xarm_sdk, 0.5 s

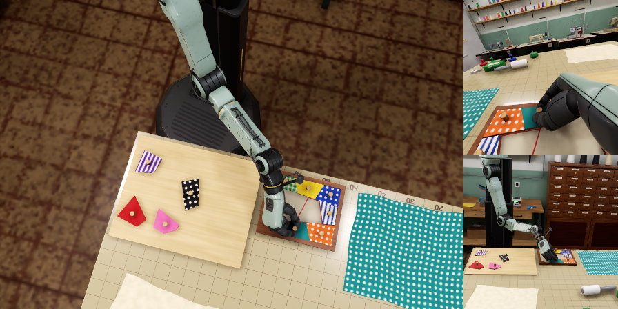R 446 597 32, 3 70 -71, 100 -4 0, 0, tips 20 42 149, 21 71 150, 8 52 84, -13 49 74. Camera 655 457 1411, -24 -11 -96, -45 90 1
arm.set_servo_cartesian([445.8, 597.1, 31.7, -180.0, -44.6, 87.7])
arm.set_gripper_position(1)
arm.move_thumb(20.2, 42.3, 148.8)
arm.move_index(21.5, 70.7, 150.3)
arm.move_middle(8.5, 52.3, 83.7)
arm.move_ring(-13.4, 49.3, 74.5)

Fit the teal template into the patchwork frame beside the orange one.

arm.set_servo_cartesian([446.0, 597.3, 36.3, -180.0, -44.6, 87.7])
arm.set_gripper_position(51)
arm.move_thumb(20.0, 36.1, 148.9)
arm.move_index(20.4, 76.0, 150.3)
arm.move_middle(8.4, 52.3, 84.4)
arm.move_ring(-13.4, 48.6, 74.8)
